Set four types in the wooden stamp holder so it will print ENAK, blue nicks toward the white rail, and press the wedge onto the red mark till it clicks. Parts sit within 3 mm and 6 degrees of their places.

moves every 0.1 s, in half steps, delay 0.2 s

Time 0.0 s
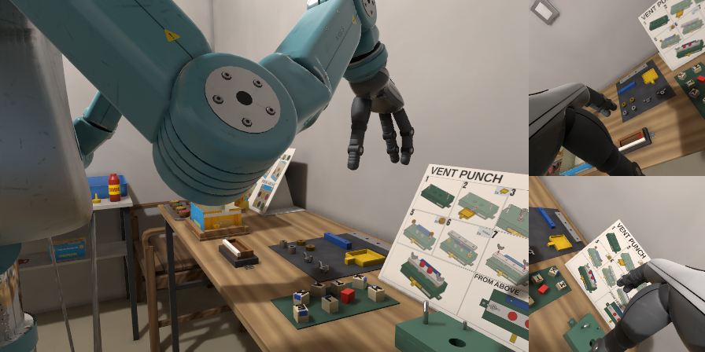C508 R542514395500600500577500564096t515488623i521606624m504606625e492501326 L464507456500600500423500436096t515512623i521394624m504394625e398513441

hold
Rm500498500
Ri498500500m500481499
Ri496500500m500456485
Ri495500500m501444462
Rm502457456
Ri498500500m502481467
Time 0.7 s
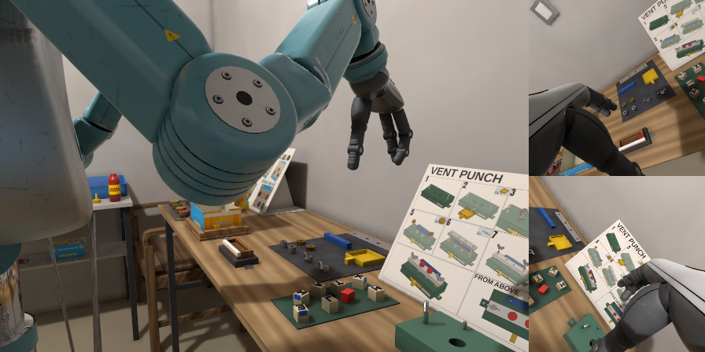C508 R542514395500600500577500564081t515488623i518606624m504563611e492502326 L464507456500600500423500436096t515512623i521394624m504394625e398513441

Rm501495486
Rm501498493
Rm500500495
B502501504
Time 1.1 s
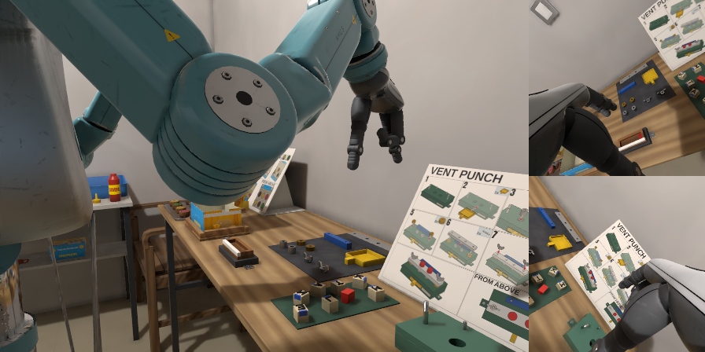C508 R542514395500600500577500564071t515488623i516605624m506543578e492502326 L464507456500600500423500436096t515512623i521394624m504394625e398513441

B509503515
B517507530
B526510544
B532513555
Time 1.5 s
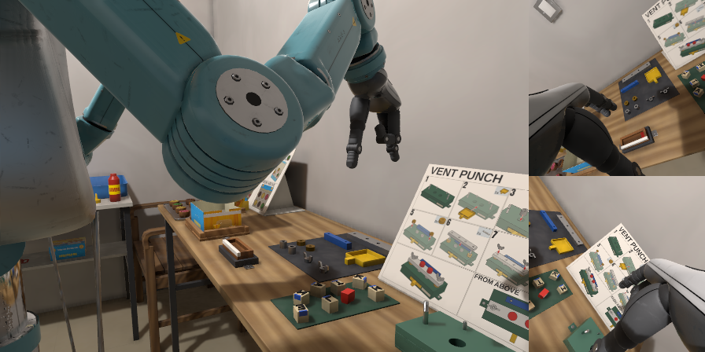C508 R543514405500600500574500567072t515488623i516605624m506544574e496502333 L462507462500600500426500433096t515512623i521394624m504394625e397513444

B537515564
B540517570
B541518572
B541518571
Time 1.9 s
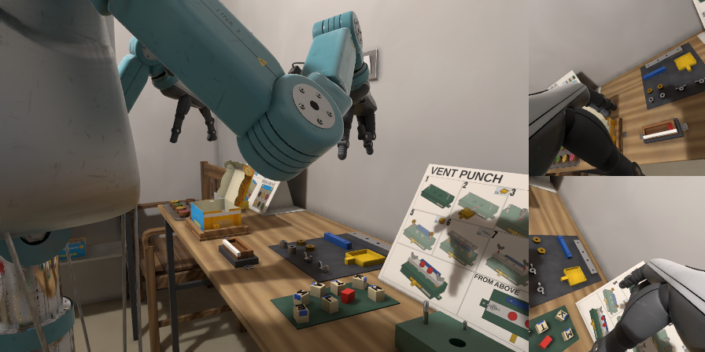C508 R543514447500600500560500580072t515488623i516605624m506544574e510501368 L453507488500600500440500420096t515512623i521394624m504394625e392513458

B538517567
B534514560
B528511550
B521508537
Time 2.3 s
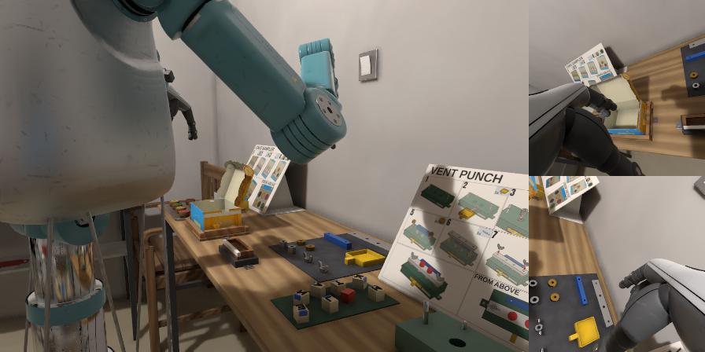C508 R535514488500600500545500590072t515488623i516605624m506544574e516501399 L439507512500600500455500411096t515512623i521394624m504394625e386513469

B513505523
hold
hold
hold
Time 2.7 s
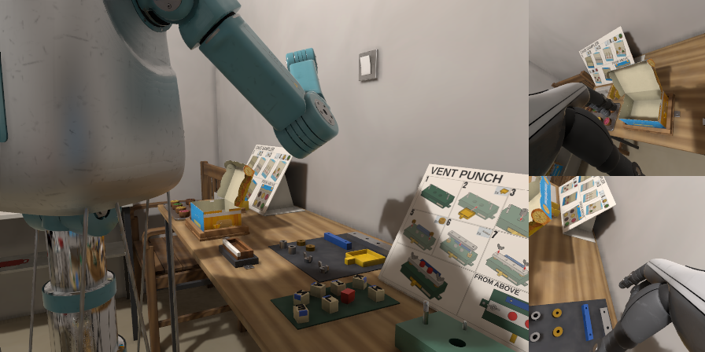C508 R528514509500600500535500594072t515488623i516605624m506544574e518501423 L430507523500600500464500407096t515512623i521394624m504394625e380513477

hold
hold
hold
hold
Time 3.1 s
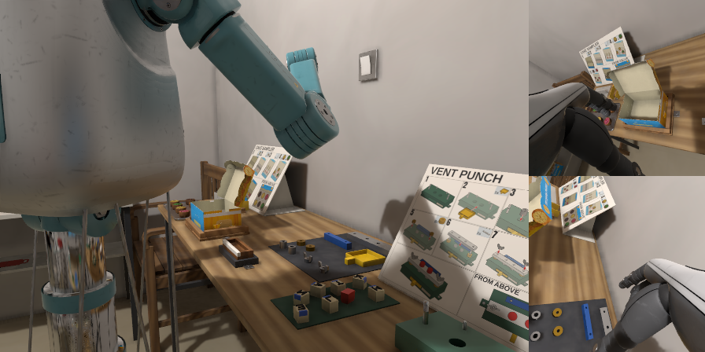C508 R528514508500600500536500593072t515488623i516605624m506544574e518502422 L430507522500600500464500407096t515512623i521394624m504394625e380513476

R500502496500498500500
R504512488500492500500t500506501i499494501
R511526474500482500500t500511501i499489501
R518544457500470500500t500512501i500489501
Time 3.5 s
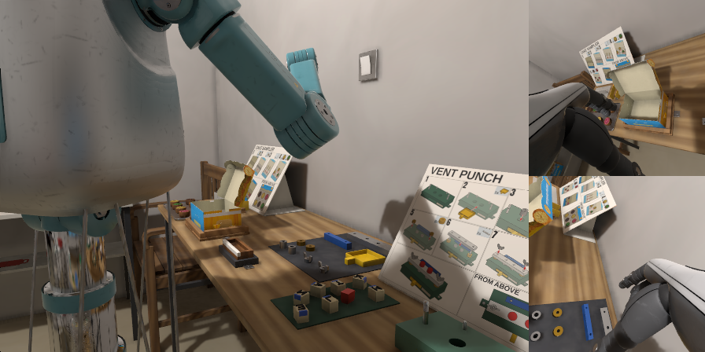C508 R528515507500600500533500594070t515489623i516604624m506544574e518502421 L430507522500600500464500407096t515512623i521394624m504394625e380513477

R524558441500460500500t500513500i500488500
R529568431500454500500t500512500i500487500
R529574425500450500500t500513500i500487500
R531578423500446500500t500514500i500487500
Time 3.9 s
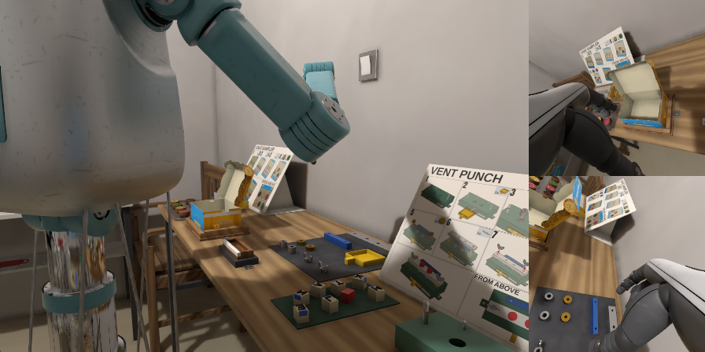C508 R532525498500600500511500599049t515503624i515590625m506544574e520502410 L430507522500600500464500407096t515512623i521394624m504394625e380513477

R531578423500446500500t500502500i500499500e504486444
R531578423500446500500t500508499i500492499m500500499e501490462
R531580423500446500500t500499500i500498500m500499500e501492478
R531580423500446500500t500503500i500495500
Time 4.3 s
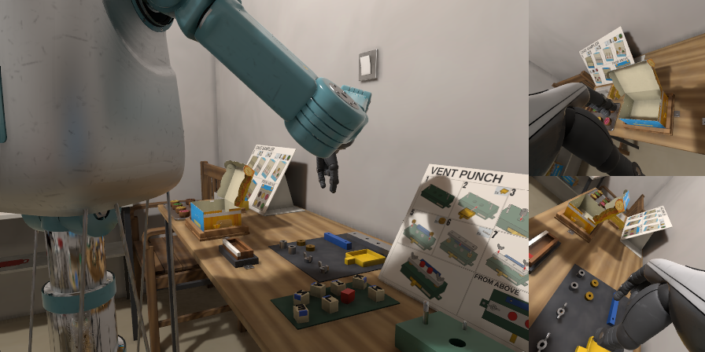C508 R539543480500600500469500595032t515514624i515579625m506544574e522498392 L430507522500600500464500407096t515512623i521394624m504394625e380513477

R529580423498446500500i500500501m500500501
R529582425498448500500t500512499i501489499m500500499
R529582429500450498500t500501500i500499500m500501500
R524578439500456498500t500504499i500496499
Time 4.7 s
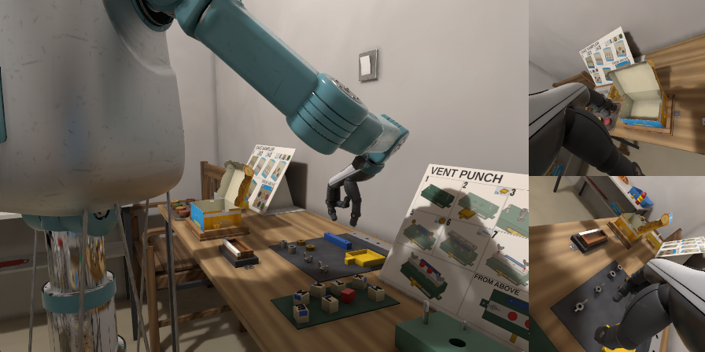C508 R546560463499600500435500576025t515518624i515573625m506543574e523497393 L430507522500600500464500407096t515512623i521394624m504394625e380513477

R520568451498464498500t500497500i499504500m500500501
R513556466498476498500
R507542478498484500500
R502522490
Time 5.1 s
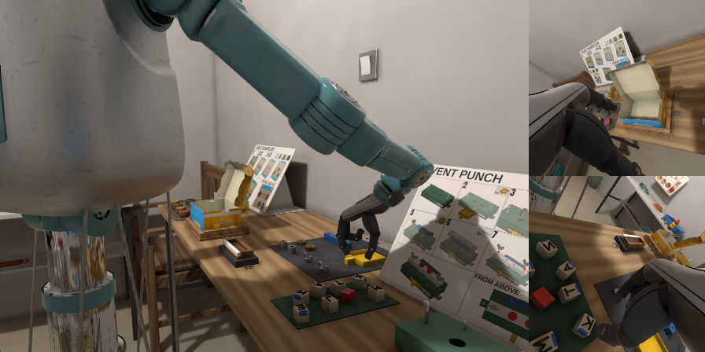C508 R550575453500600500418500557022t515520624i515572625m506544574e524498401 L430507522500600500464500407096t515512623i521394624m504394625e380513477

R502508498
R500502500500500498500
R500500500
hold
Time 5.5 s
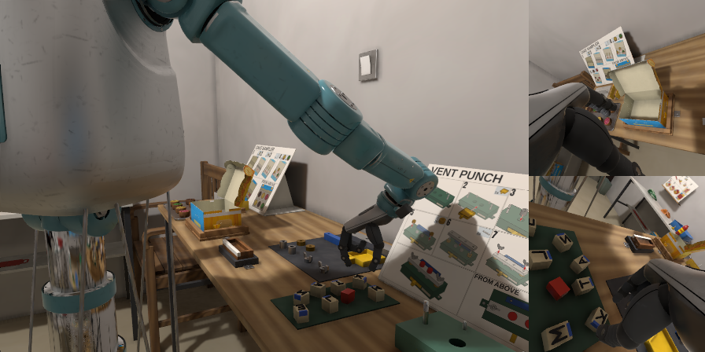C508 R550578451500600500416500554023t515520624i515573625m506543574e524498404 L430507522500600500464500407096t515512623i521394624m504394625e380513477

hold
hold
R500512500
R500524502500500502500
R500528502
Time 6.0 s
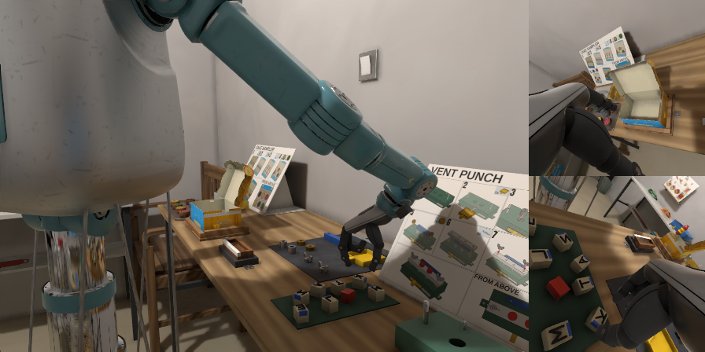C508 R550578451500600500416500554023t515520624i515573625m506543574e523498403 L430507522500600500464500407096t515512623i521394624m504394625e380513477

R500524502
R498520500
R500516500
hold
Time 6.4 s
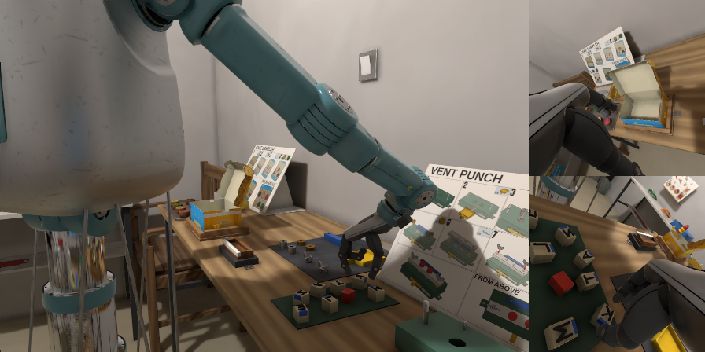C508 R550583452499600500416499554023t515520624i515573625m506543574e523499411 L430507522500600500464500407096t515512623i521394624m504394625e380513477

hold
R500500500
hold
Rt500502500i500498500
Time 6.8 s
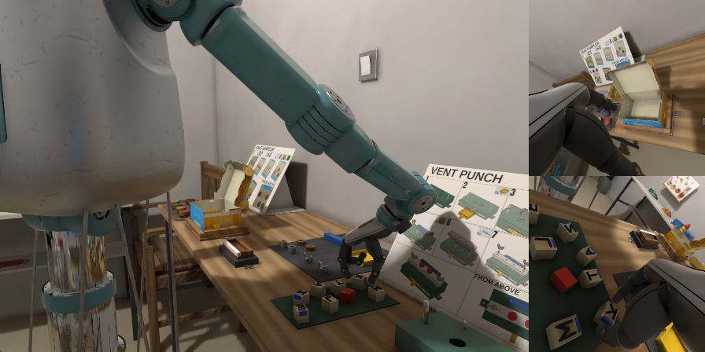C508 R550585452499600500416500554023t515520624i515573625m506543574e523499412 L430507522500600500464500407096t515512623i521394624m504394625e380513477

Rt500505500i500496500
hold
Ri500496500
Rt500503500i500496500
hold
Rt500503500i500496500
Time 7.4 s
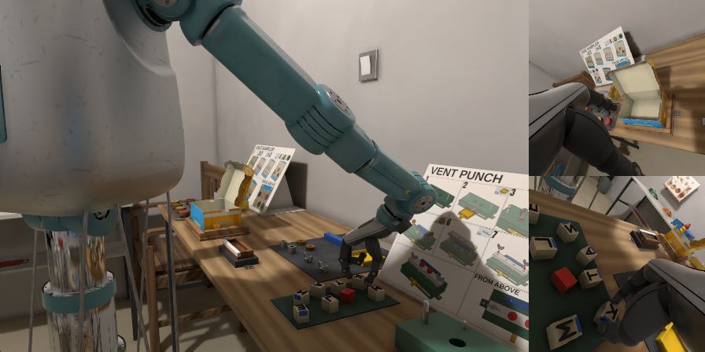C508 R550585452499600500416500554017t515524624i515569625m506543574e523499412 L430507522500600500464500407096t515512623i521394624m504394625e380513477

Rt500503500i500496500
hold
Rt500499500i500499500
Rt500505499i501494499m500500499
Rt501512497i502488496m500500497
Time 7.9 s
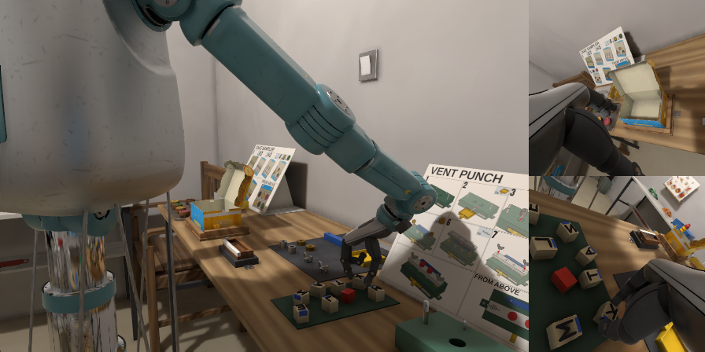C508 R550585452499600500416500554013t515527624i515566625m506543574e523499412 L430507522500600500464500407096t515512623i521394624m504394625e380513477

Rt501516496i502485495
Rm500500497e504496494
Rt501517496i502486496m500500497e510490492
Rm500500497
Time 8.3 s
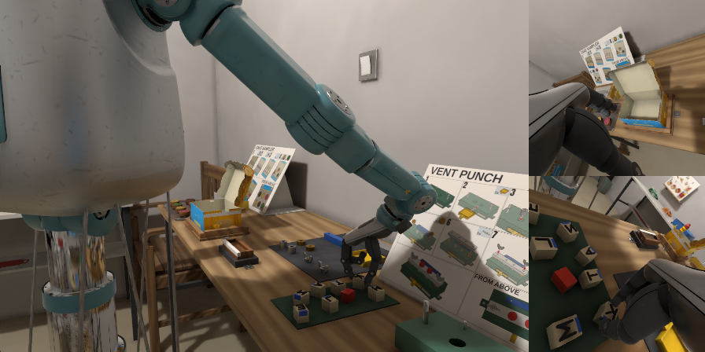C508 R550585452499600500416499554011t515528624i516563625m506543571e523498412 L430507522500600500464500407096t515512623i521394624m504394625e380513477

Rm500500497e512486496
Ri502484495m500500497e514484499
Re514484499
Rm500500497e512486500
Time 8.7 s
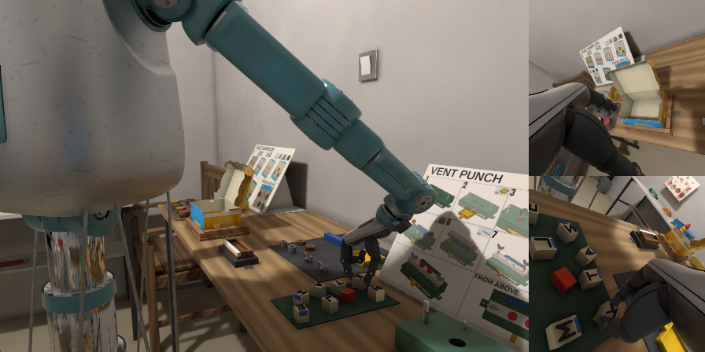C508 R550585452500600500416500554010t515529624i516564625m506544568e526496411 L430507522500600500464500407096t515512623i521394624m504394625e380513477

hold
R500494500t502515495m500500497e512484494
R500476500e517476473
R498456504500504500500
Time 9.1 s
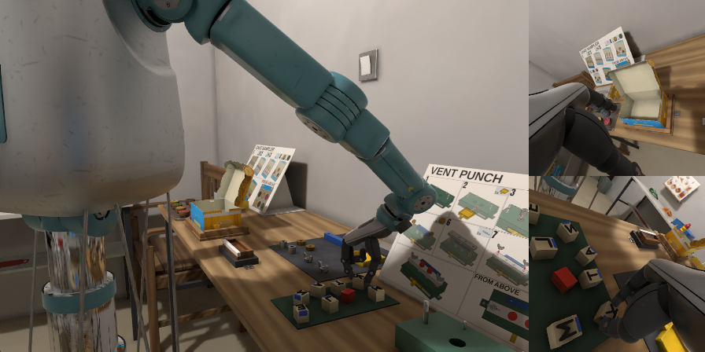C508 R550584452499600500416500554010t515529624i515564625m506544565e528493411 L430507522500600500464500407096t515512623i521394624m504394625e380513477

R481440515500516500500m500501499
R463436533500532500500
R436448554500552500500
R419466567502566500500
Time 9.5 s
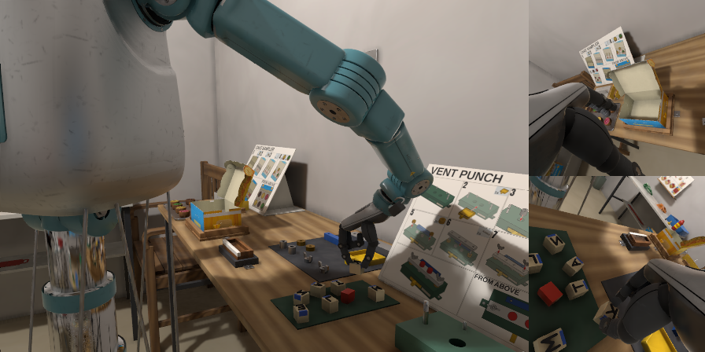C508 R547573455500600499423501564010t516529624i515564625m507544563e533484397 L430507522500600500464500407096t515512623i521394624m504394625e380513477

R426482557504558502500
R446492544504544502500
R459496536502536500500
R459498536500534500500
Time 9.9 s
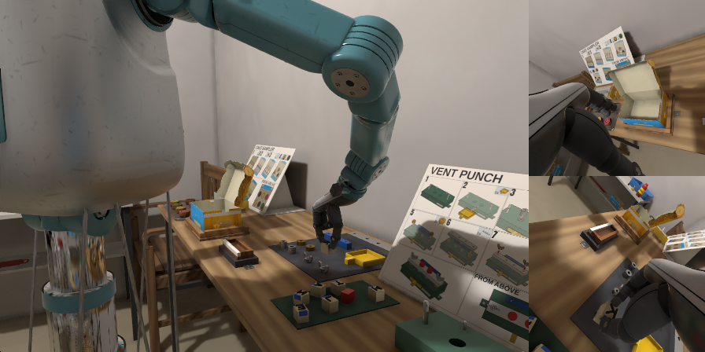C508 R533569465500600500451500587010t516529624i515564625m507545563e535478391 L430507522500600500464500407096t515512623i521394624m504394625e380513477

R457498534500534502500
R455498534502534502500e488524500
R455498534502532502500e472550489
R459500534502534500500e457568482
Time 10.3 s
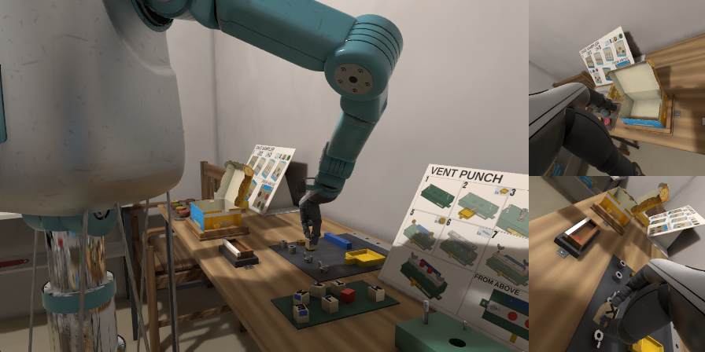C508 R523568474499600500476500597010t516529624i515564625m507545563e535479392 L430507522500600500464500407096t515512623i521394624m504394625e380513477

R463500535500536498500e447576486
R448502544500546498500e420598497
R425502563500562500500
R411500575500576500500
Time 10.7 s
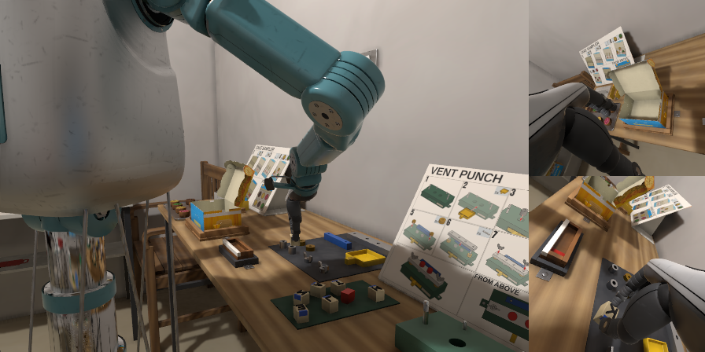C508 R513568482499600500503500600010t516529624i515564625m507545563e523496390 L430507522500600500464500407096t515512623i521394624m504394625e380513477

R405500580500582498500
R401502582500582498500
R401502582498582498500e345546618
R405504576498574498500e385514624
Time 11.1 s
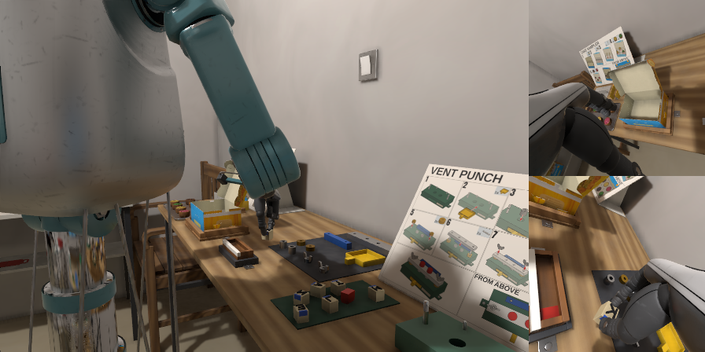C508 R495569498499600501557500582010t516529624i515564625m507545563e490519404 L430507522500600500464500407096t515512623i521394624m504394625e380513477

R413508571500564498500e425492619
R434516553500548498500e458484598
R459522534500532498500e481482569
R479520515500518498500e495488538
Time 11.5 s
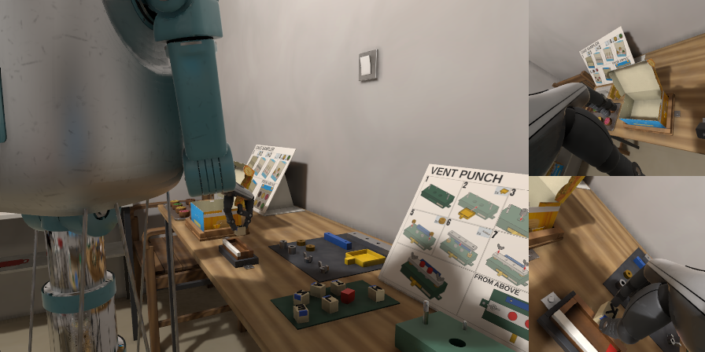C508 R477571512500600500588500547010t516529624i515564625m507545563e472519428 L430507522500600500464500407096t515512623i521394624m504394625e380513477

hold
hold
R500500500
hold
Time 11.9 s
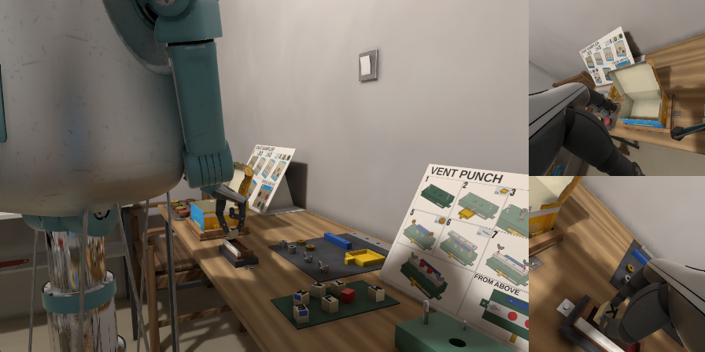C508 R475573514501600500592499540010t516529624i515564625m507545563e471518433 L430507522500600500464500407096t515512623i521394624m504394625e380513477

R500504502500498502500t500515496
R500510502500494502500
R500514502500494500500
R500514500
R500510500
